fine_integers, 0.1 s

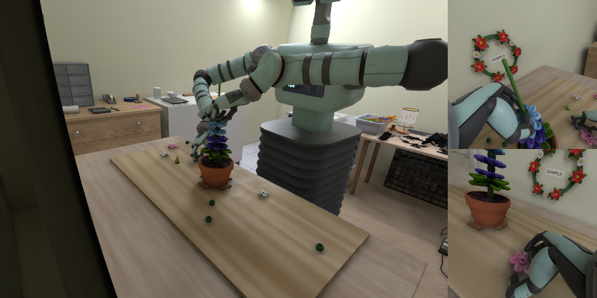R 449 -109 830, -6 49 -87, 99 13 0, 33, tips 12 8 91, 13 70 92, 5 37 62. L 508 31 1024, -7 -49 -87, -99 14 0, 6, tips 14 -25 91, 15 -50 92, 5 -37 57. Camera 901 557 1207, -58 -72 -37, -79 61 5
44898,-10854,82987,-17862,-20436,-4768,3286,1244,808,9117,1283,7044,9224,512,3664,6236,50817,3110,102410,17748,-20483,4772,586,1438,-2496,9086,1517,-4988,9179,521,-3696,5721

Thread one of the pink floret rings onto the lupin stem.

44922,-10877,82981,-17862,-20431,-4772,3291,1249,803,9225,1278,7052,9214,510,3662,6224,50823,3158,102260,17753,-20480,4768,171,1442,-2738,9027,1569,-4688,8992,520,-3708,5666
